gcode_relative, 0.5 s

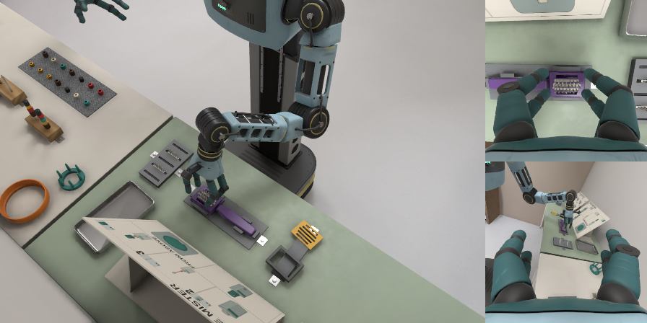R 340 -314 1146, 21 97 -15, 89 -12 43, 112, tips 19 -66 131, 19 66 131, -19 66 131, -19 -66 131. L 528 205 926, 33 1 -94, 0 -100 -1, 50, tips 19 33 131, 19 -33 131, -19 -33 131, -19 33 131. Base. Camera 891 668 1920, -42 -37 -83, -63 78 -3

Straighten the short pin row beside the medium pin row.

T2 G91 G1 X1.6 Y-0.7 Z6.9 A-0.7 B-14.1 C-0.3 S50.4
